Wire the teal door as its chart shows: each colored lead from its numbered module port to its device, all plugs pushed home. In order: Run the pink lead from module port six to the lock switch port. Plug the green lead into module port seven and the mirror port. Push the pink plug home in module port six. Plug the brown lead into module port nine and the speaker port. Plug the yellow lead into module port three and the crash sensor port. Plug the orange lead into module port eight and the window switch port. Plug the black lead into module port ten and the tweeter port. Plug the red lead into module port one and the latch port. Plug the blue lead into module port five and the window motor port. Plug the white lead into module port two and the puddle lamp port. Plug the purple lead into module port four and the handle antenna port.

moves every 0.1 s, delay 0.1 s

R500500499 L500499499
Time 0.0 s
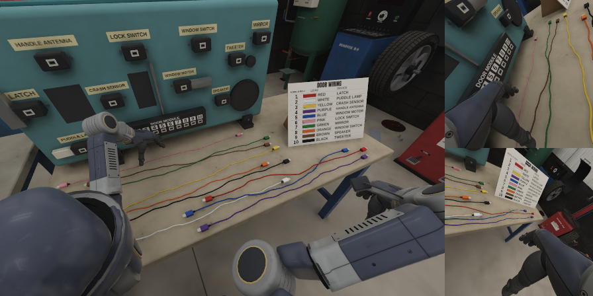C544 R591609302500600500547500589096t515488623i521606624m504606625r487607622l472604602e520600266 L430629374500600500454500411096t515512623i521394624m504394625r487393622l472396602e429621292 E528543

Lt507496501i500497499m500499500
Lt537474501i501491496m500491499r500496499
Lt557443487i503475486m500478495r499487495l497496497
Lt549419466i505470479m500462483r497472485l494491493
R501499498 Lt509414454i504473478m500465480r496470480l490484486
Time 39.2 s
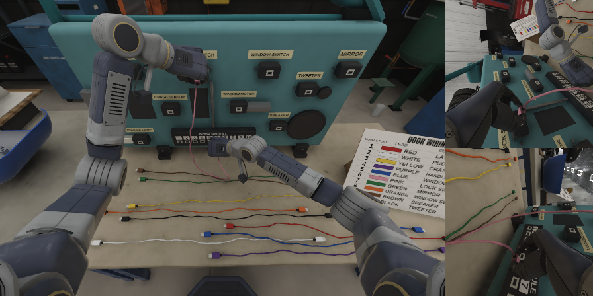C549 R496644371499571570400500499004t516534624i517560625m507545563r490543556l478542551e583606289 L482566370499571571400500498003t515466624i516439625m507455563r490458556l478459551e431590303 E500548

hold
hold
hold
hold
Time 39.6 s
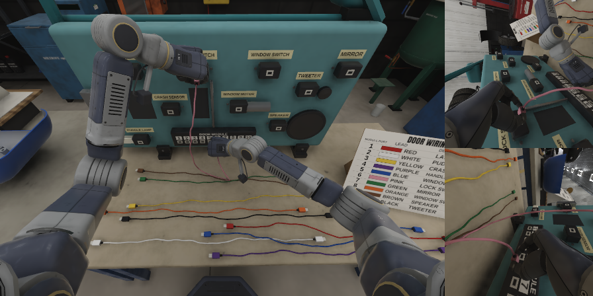C549 R496644371499571570400500499004t518534624i517560625m507545563r490543556l478542551e583606289 L482566370499571571400500498003t515466624i516439625m507455563r490458556l478459551e431590303 E500548

hold
Rt501516495
R500499499500499500500
R501499501500497500500 L499499502498501500500
R502498505501495500500 L498498506497502501500
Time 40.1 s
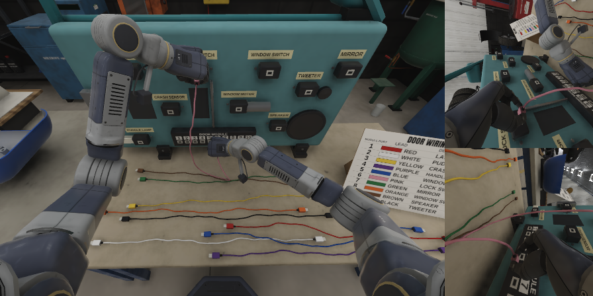C549 R496644371498571570400500497004t517534624i517560625m507545563r490543556l478542551e583605290 L482566371499571570400500498003t515466624i516439625m507455563r490458556l478459551e431589303 E500548

R502498508501496500500 L499498508497502501500
R501499509e498490509 L500499508
R499499509 L500500508
R499499508 L500499507
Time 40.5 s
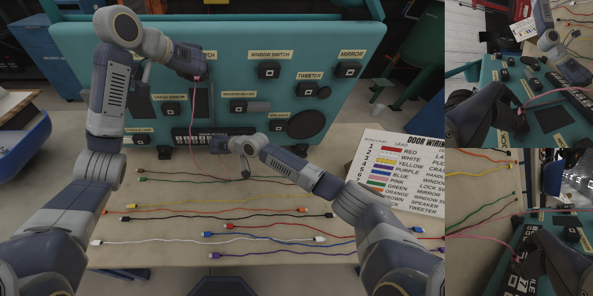C549 R496644375495570571400500493004t517534624i517560625m507545563r490543556l478542551e583601293 L481566374499574568400499501003t515466624i516439625m507455563r490458556l478459551e431586304 E500548

R500499507 L500499507
R500499506 L500499506501500500500
R500499504t500516494 L500499504
L499500503
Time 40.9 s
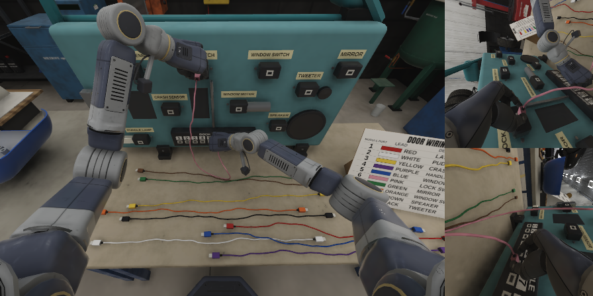C549 R496644378495571571400500493004t519534624i517560625m507545563r490543556l478542551e581600295 L481566378500573568400499501003t516466624i516439625m507455563r490458556l478459551e432585306 E500548

hold
Rt498515495
hold
R502499503501499499500t498520493i503478492 L499501502500500500500t502479492i504523491r500499500
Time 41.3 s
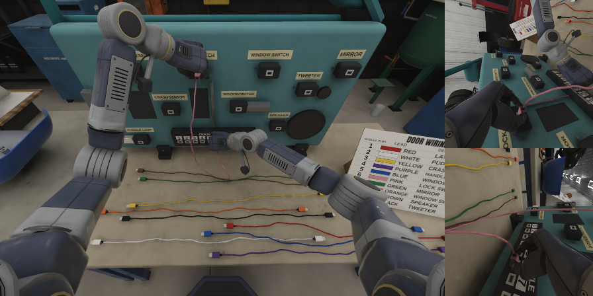C549 R496644379495571571400500493004t519534624i516561625m507545563r490543556l478542551e581600295 L481566378500573568400499501003t516466624i516439625m507455563r490458556l478459551e432585306 E500548

R502499503501496495500t499527488i505471486 L499501502500501500500t503472488i506530486
R502500505501495493500t499527488 L499501503500502500500t502471487i504530485
R503500507500497495500t499527488i505470485 L498502505
R504500509t498526489 L498502508m500500499r500499499
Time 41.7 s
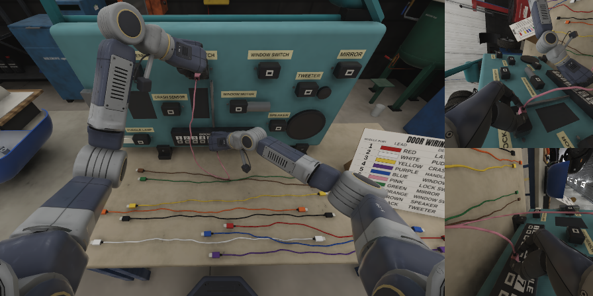C549 R496644379495571570401506487002t520536623i515561625m507545563r490543556l478542551e580598297 L481566379501573568400499503003t516466624i516440625m507455563r490457556l478459551e432585306 E500548

R504499511 L498502509
R505500513 L497503511
R505501513t495526489 L497503511
R505501513502501499500t498526488i505470486 L498503511
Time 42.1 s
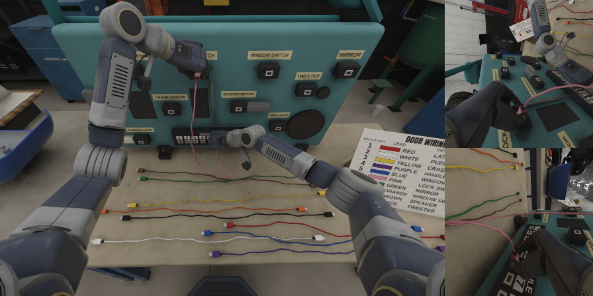C549 R496644381495572570401507486002t521537623i516561625m507545563r490543556l478542551e579598299 L481566381502573568400499504002t517465624i516440625m507455562r490457556l478459551e432584308 E500548

R506501513502501498500 L497503511501499501500
R506502513501501498500 L497504510500499502500
R506502511501501500500 L497503507500499500500
R505501510 L498503507
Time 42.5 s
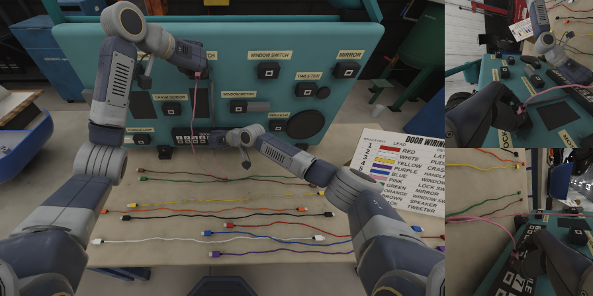C549 R496644381496571570401509486000t524541622i516564626m507545563r490543556l478542551e578597299 L481566382501573568400498504002t517465624i516440625m507455562r490457556l478459551e432584308 E500548

R505501509501501501500 L498503507500499499500
R505501509t494520491 L498502507
hold
hold
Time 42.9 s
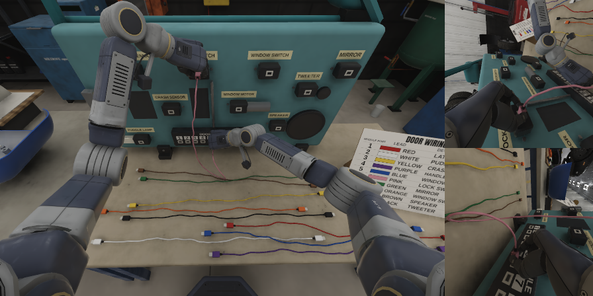C549 R495644382495571570401507486000t525542621i515565626m507545563r490543556l478542551e578598299 L481566381502573568400499504002t517465624i516440625m507455562r490457556l478459551e433584308 E500548

L498502507501499500500
R506501507501501498500 Lt500472488
R507500504501500493500
R507500502501499491500i506466484
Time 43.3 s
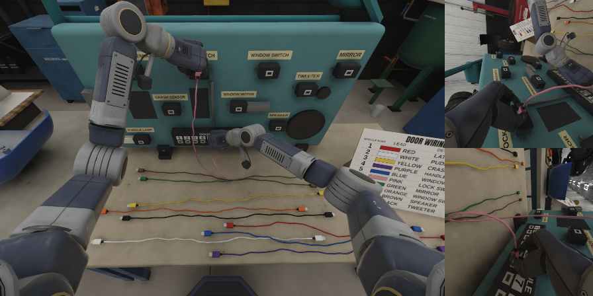C549 R496644381496571570401509485000t525542621i515565626m507545563r490543556l478542551e579596300 L481566381502573568400499504002t517465624i516440625m507455562r490457556l478459551e433584307 E500548

R507501505
R506502508
R506502510500501499500
R506501511501501498500
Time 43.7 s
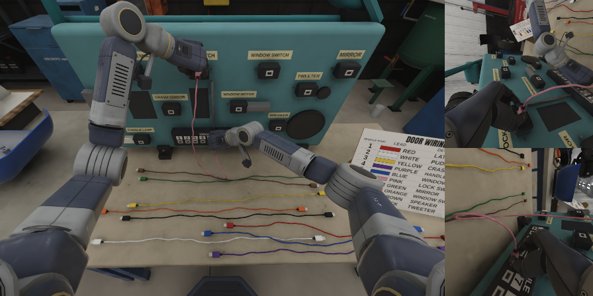C549 R496644381499571570403515483000t524541622i515564626m507545563r490543556l478542551e578595301 L481566381502573568400499504002t517465624i516440625m507455562r490457556l478459551e433584307 E500548

R506500512501501497500
R506501512501502496500
R507502512501502495500 Lt499472488
R508503511
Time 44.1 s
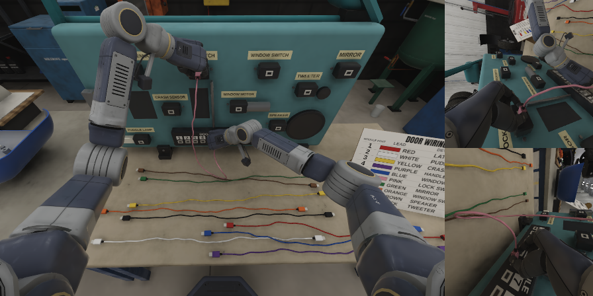C549 R496644382502571570403519483000t525542621i515565626m507545563r490543556l478542551e576593303 L481566382502573568400499504002t517465624i516440625m507455562r490457556l478459551e433584308 E500548

R509502511501501502500
R509501511501501506500e506504495
R509501511501502507500
R508501510502502504500
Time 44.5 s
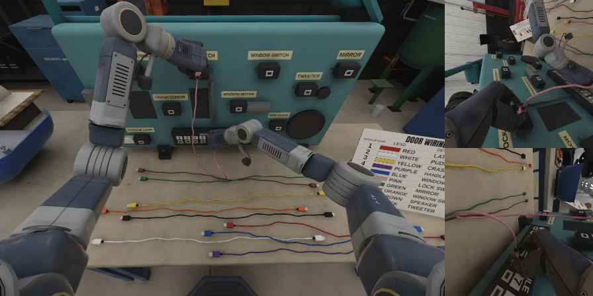C549 R496644382498572570403514483000t525543621i515565626m507545563r490543556l478542551e578595301 L481566382502573568400499504002t517465624i516440625m507455562r490457556l478459551e433584308 E500548

R506502510502502499500
R505502510501501496500
R506502510501501496500 Lt498472488i505531484
hold
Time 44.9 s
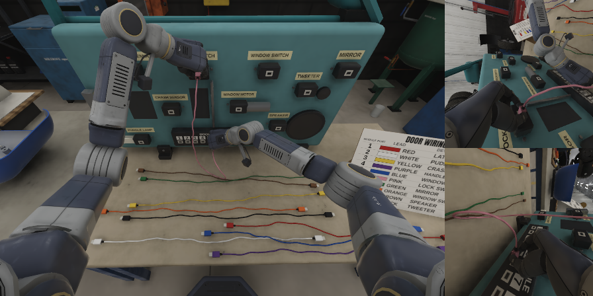C549 R496644382499572570403515483000t526543621i515565626m507545563r490543556l478542551e577594302 L481566382502573568400499504002t517465624i516440625m507455562r490457556l478459551e433584307 E500548

hold
L499501503
L499500499
L499499498
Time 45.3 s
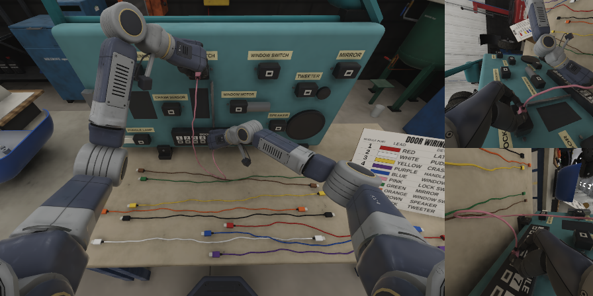C549 R496644382499572570403515483000t526544620i515566626m507545563r490543556l478542551e577594301 L481566381502573568400499503003t517465624i517440625m507455562r490457556l478459551e432584307 E500548

L500499497
L500498497
hold
hold
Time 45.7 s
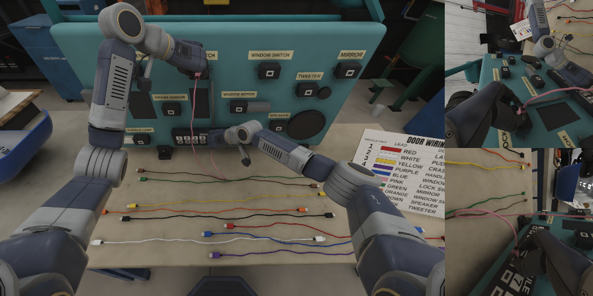C549 R496644381499572570403515483000t527545620i515566626m507545563r490543556l478542551e578594300 L481566379502573568400499503003t514465624i517440625m507455562r490457556l478459551e432585306 E500548

L500499500
L500499501
L500499501
hold
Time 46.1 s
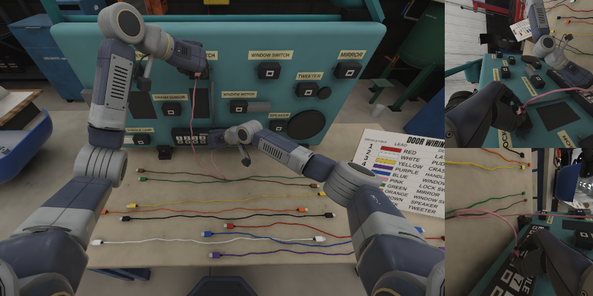C549 R496644381499571570403516483000t527545620i515566626m507545563r490543556l478542551e578594301 L481566380502573568400499503003t514465624i517440625m507455562r490457556l478459551e432585306 E500548

hold
R507500506
R506500504501501500500 Lt502472488
R503500501
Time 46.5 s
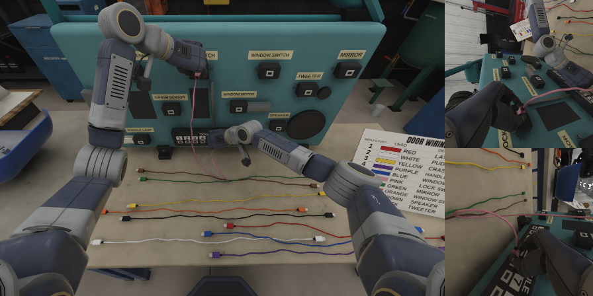C549 R496644381499571570403515483000t527545620i515566626m507545563r490543556l478542551e578594300 L481566380502573568400499503003t515465624i517440625m507455562r490457556l478459551e432585306 E500548

R501500499500500500500t496513494i505473490 Lt501478492i503524490
R501500499t498505498i501491498 Lt500492498i501508498
R501500499t500501499i499501500 Lt500501500i500499500
Rt500500499i499502500 Lt499502500i499498500
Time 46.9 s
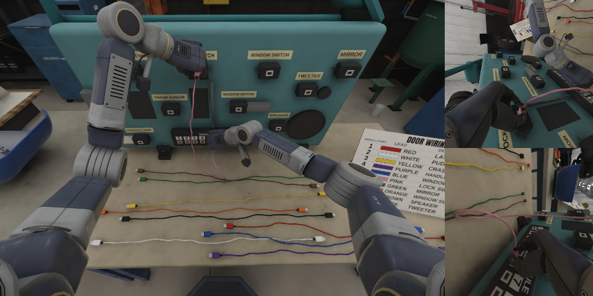C549 R496643380499571570403515483000t528543621i515567626m507545563r490543556l478542551e578594300 L481566379502573568400499503005t516467624i517439626m507455562r490457556l478459551e432584306 E500548

Rt500499500i500502500 Lt499503500i500497500
R500498497 L500498497t499503500i500497500
R500495493 L500496493
R500492489501501501500 L500492490t500502500i499499500m500501504r500501502l500501502
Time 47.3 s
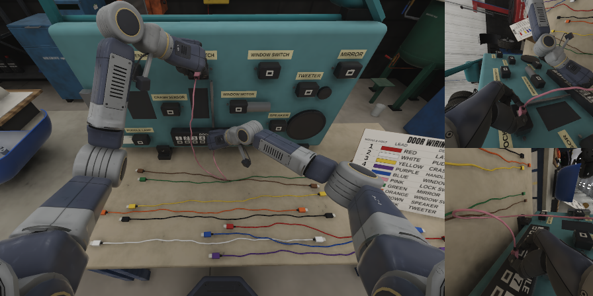C549 R496643379499571570403515483001t528541621i515569627m507545563r490543556l478542551e579594299 L481565378502573569400499503010t515470624i517435626m507455562r490457556l478459551e432584305 E500548

R501491486501504503500 L500491488m500501506r500502506l501502505
R501493487500507507500 L501493491m500500507r500501504l500501504
R501496490500509510500i500499499e509511489 L501496495i499500500m500500503r500503504
R500498493500508509500t499501499 Lm500500502r500502504l500500502
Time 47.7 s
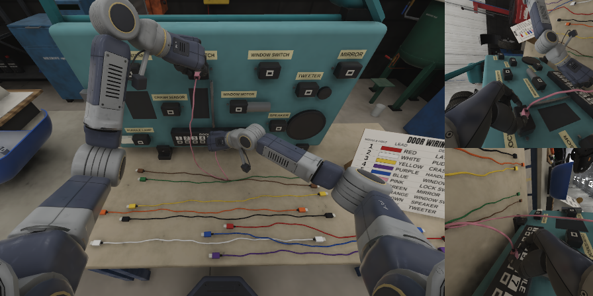C549 R496640374499571571400506492001t528541621i515569626m507545563r490543556l478542551e583597295 L481562375502573569400499503011t515471624i516435626m507456569r490459561l478460555e431584305 E500548

R500500495501506506500 Lm500500502
R500499497501503503500
Rt488492503i501494499m500499511r500497510l501497508 Lm499500502r500500502l500500502
R500499499t489496502i501490498m500499509r500497508l501497507 Lm499500502
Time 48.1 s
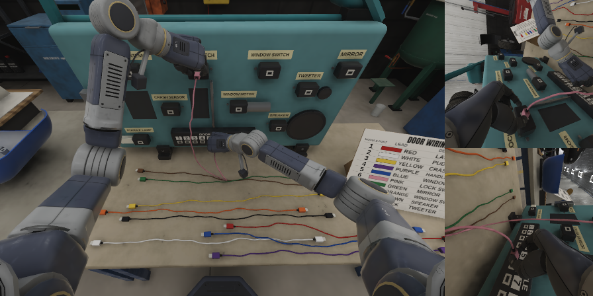C549 R496640373499570571400500498003t524539621i515569626m507544566r490542558l478541553e584600293 L481562375502573568400499503011t515471624i515435626m507456571r490460565l478460557e432584305 E500548

Rt494504500i502487497m500500503r500499503l501499502 Lm500500502r500499501
Rt501510497i501491498m500500497r500500497 Lm500500502l501500501
Rt503507498i500495499
Rt501504499i500497499m500500497r500500497l500501498 L500499498m500500501
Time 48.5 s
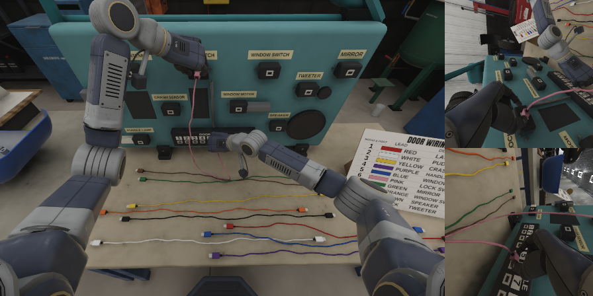C549 R496640373499570571400500498003t519536623i515564625m507544569r490541561l479540555e584600293 L481562375502573568400499503011t515471624i515435626m506456574r490460566l479460559e431584305 E500548

R499499498t499501500i500498499m500500497l500501498 L500499497
Rt498499501i500499500r500501499
Rt498498500m500500501r500501501l500500501
R500499499t498499500i500500501m499500503r500500502 L500499499
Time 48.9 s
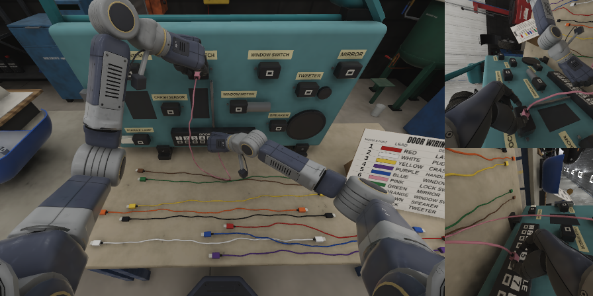C549 R496640373499570571400500498004t517535624i515564625m507544566r490541559l478541554e584600293 L481562375502573568400499503010t515471624i515435626m506456574r490460566l479460559e431584305 E500548

Rr500500503l501499502
Rt498499501i500499500m500500503l501499502
Rm500500503r500500502l501499502
Rm500500503r500499502l500500502
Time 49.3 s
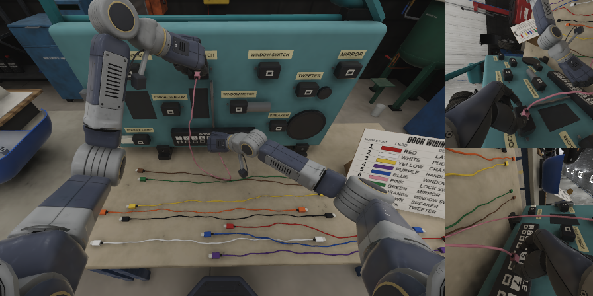C549 R496640373499570571400500498006t515533624i515564626m506543570r490541562l479539556e584600293 L481562375502573568400499503010t515471624i515435626m506456574r490460566l479460559e431584305 E500548

Rt500501500
Rl500500501
Rm500500501r500500501
Rl500500501
